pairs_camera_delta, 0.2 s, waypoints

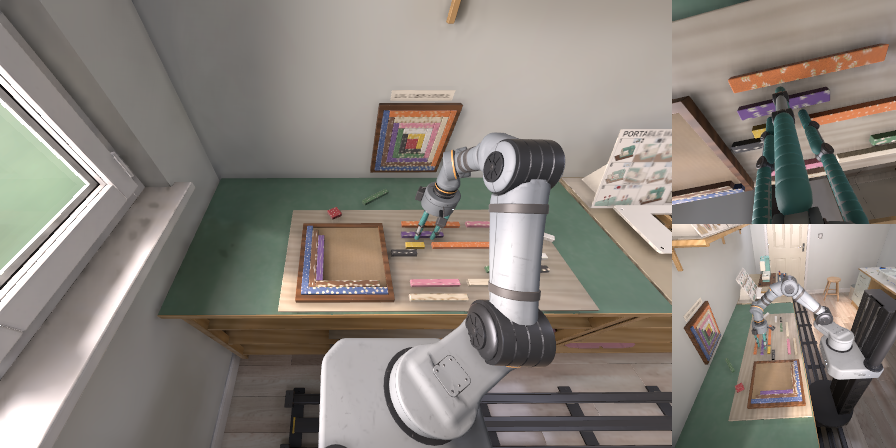R 318 31 859, -1 64 77, 86 -39 34, 48. Base. Head 0 50. Camera 1519, 0 -64 -77

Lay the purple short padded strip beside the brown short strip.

position x=+0 y=+1 z=+1 rotation rx=+0.3 ry=+0.0 rz=-0.6 grip=-20 | base forward=+0 left=+0 turn_left=+0.0 | head pan=-0.3 tilt=+0.0
